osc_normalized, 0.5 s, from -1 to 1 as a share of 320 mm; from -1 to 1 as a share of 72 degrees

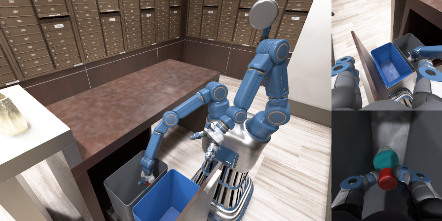R 497 -350 427, 0 -3 -100, -2 -100 3, 23, tips 0 -24 115, 15 19 116, -16 24 117. L 433 -35 938, 70 -35 -62, -45 -89 0, 115, tips 0 72 116, 15 -71 118, -15 -70 118. Camera 1000 219 1539, -64 -53 -56, -64 77 0

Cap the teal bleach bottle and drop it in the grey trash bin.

[0.002, 0.000, -0.011, 0.000, 0.000, 0.000, 0.86, 0.000, 0.000, 0.000, 0.000, 0.000, 0.000, 0.000, 0.000, 0.000, 0.000, 0.000, 0.000, 0.000, 0.000, 0.000, -1.00, 0.000, 0.000, 0.000, 0.000, 0.000, 0.000, 0.000, 0.000, 0.000]
